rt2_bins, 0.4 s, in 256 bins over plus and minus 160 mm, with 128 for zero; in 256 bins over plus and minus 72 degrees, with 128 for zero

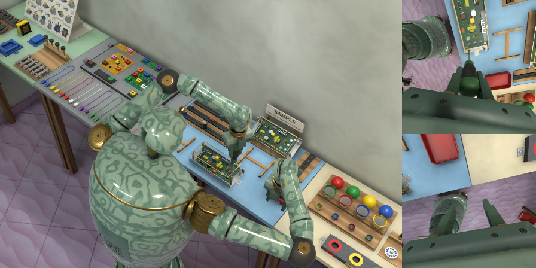R 385 -341 170, 1 0 -100, 0 -100 0, 58. L 441 -97 222, -1 -1 -100, 91 -42 0, 29. Base. Camera -539 -695 1602, 52 41 -75, 64 -77 2

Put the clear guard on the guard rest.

0 128 128 128 128 128 128 121 128 131 141 128 128 63 211 128 128 128
